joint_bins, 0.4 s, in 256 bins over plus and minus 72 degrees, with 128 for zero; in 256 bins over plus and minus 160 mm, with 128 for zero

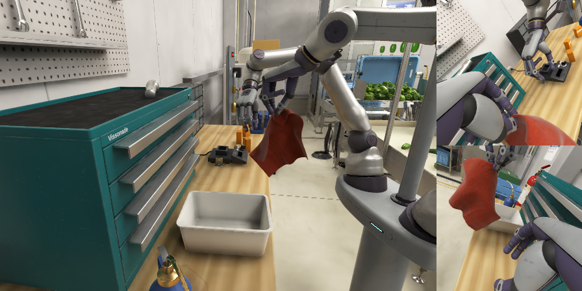R joints -4 21 76 21 66 -54, 504 -200 215, -11 19 -97, 60 79 9, 45, tips 16 21 137, 25 82 138, 6 82 138, -11 30 88. L joints -34 19 78 -2 52 -21, 498 26 323, 9 -11 -99, -63 77 -14, 0, tips 18 -46 135, 23 -61 138, 6 -58 136, -11 -28 70. Camera 747 703 464, -12 -94 -33, -99 12 -1

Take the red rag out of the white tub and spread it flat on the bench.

128 128 128 128 128 128 108 128 128 128 128 128 128 128 128 128 128 128 128 135 131 120 150 144 90 0 128 128 128 128 128 128 128 128 128 128 128 128
